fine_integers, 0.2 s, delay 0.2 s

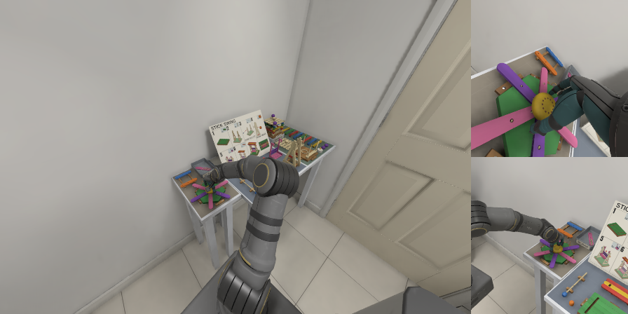R 474 -220 813, 0 1 -100, 100 -10 0, 46, tips 12 0 105, 13 79 106, 5 37 58. Base. Camera -1 94 1440, 54 -58 -60, -73 -68 0
47428,-22031,81326,-23250,-21075,-103,4584,1197,-43,10466,1268,7864,10558,514,3738,5830,0,0,0

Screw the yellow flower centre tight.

47333,-21774,84825,-23253,-21078,-97,4525,1205,-105,10462,1237,7847,10558,514,3638,6230,-16,-7,0
